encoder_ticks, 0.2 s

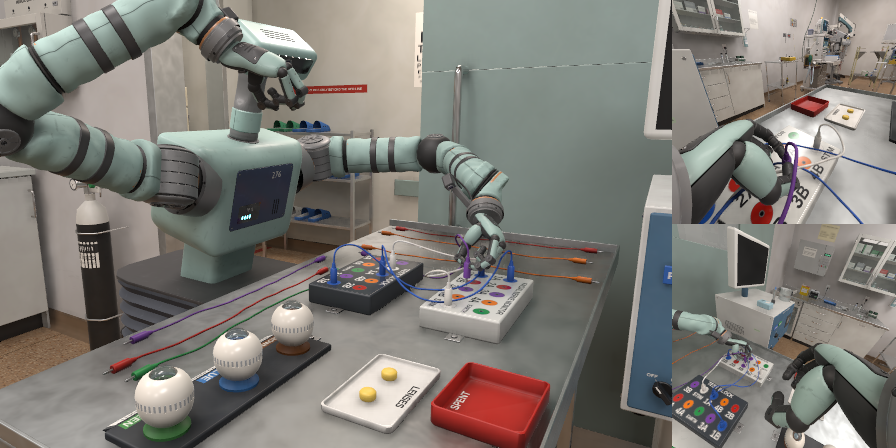R joints 112 113 -47 124 -83 89 -145, 380 -241 1191, 0 50 -87, 100 -1 0, 10, tips 14 23 90, 15 56 91, 5 36 63. L joints 100 47 -82 81 129 -36 36, 600 -43 932, -33 -60 -73, -88 48 1, 1, tips 15 -30 91, 16 -49 92, 6 -38 52. Torso joints 155. Base. Camera 858 -873 1194, -51 83 -21, 85 52 0
3321,3334,1513,3454,1102,3057,400,10,14,23,90,15,56,91,5,36,63,3182,2577,1118,2975,3519,1638,2459,1,15,-30,91,16,-49,92,6,-38,52,155,0,0,2048

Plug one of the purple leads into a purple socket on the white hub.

3321,3334,1513,3454,1102,3057,400,10,14,23,90,14,56,92,5,36,62,3172,2578,1118,2978,3513,1644,2454,0,15,-39,86,17,-40,86,6,-38,52,155,0,0,2048
